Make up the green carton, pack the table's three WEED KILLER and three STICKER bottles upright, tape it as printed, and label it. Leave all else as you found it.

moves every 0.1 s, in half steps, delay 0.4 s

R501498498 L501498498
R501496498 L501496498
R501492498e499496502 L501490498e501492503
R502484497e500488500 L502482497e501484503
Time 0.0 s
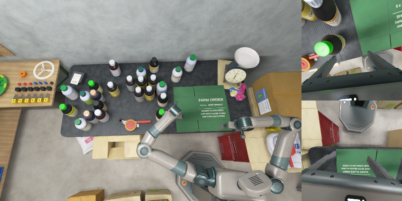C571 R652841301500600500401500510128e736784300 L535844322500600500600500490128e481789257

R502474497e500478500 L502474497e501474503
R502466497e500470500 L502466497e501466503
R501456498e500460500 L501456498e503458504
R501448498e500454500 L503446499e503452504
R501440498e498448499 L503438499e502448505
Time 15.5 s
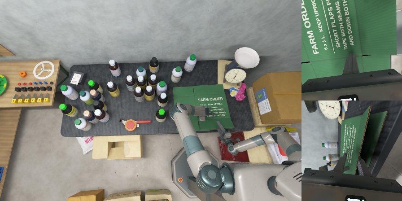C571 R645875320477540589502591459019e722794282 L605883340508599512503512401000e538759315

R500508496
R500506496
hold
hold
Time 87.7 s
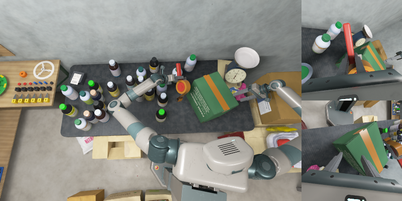C571 R658795350447585501422451539076e723720267 L554800394574560532567428481022e436761322

R515464403477542521500 L494582412469484542500
R513462404478542520500 L492584411469482542500
R510460405476540519500 L493582409469482542500
R509460411477538517500 L493582409472482542500
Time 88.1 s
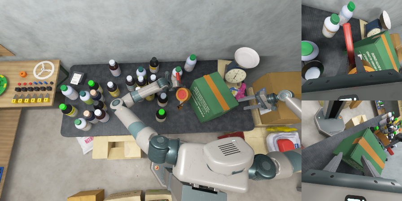C571 R662792335438578505440448560076e727719249 L554814381557579524582442498022e441763325

R505468434483528514500 L493580409472482542500
R502480460 L491580410474480543500
L492578411476480544500e589540518
L492580415477482542500e589542513
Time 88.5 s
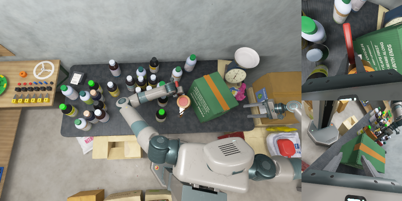C571 R665786321432572511461451578076e728715230 L553827368535592515592463514022e451769328

L494598437482486531500e570544498
L495616460e549546482
L496634479e531548469
R495496497500500500500 L496640491e527548465
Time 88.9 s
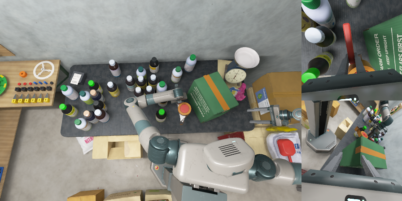C571 R665783314430570514471454584076e728714224 L552840354511599505595488527022e464775331

R495498497 L497644494e527548465
R497498498 L497640496e530546466
L498612499e526536473
L498580499e522526480
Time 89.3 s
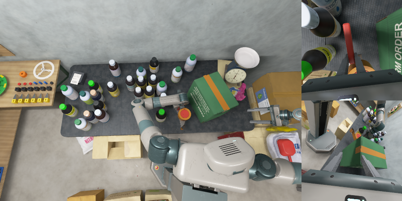C571 R666783314429570514471454584076e728714224 L552858348499600500595501532022e471783327

L498550499e516516488
L497538496e514512492
hold
L498514499500500500530
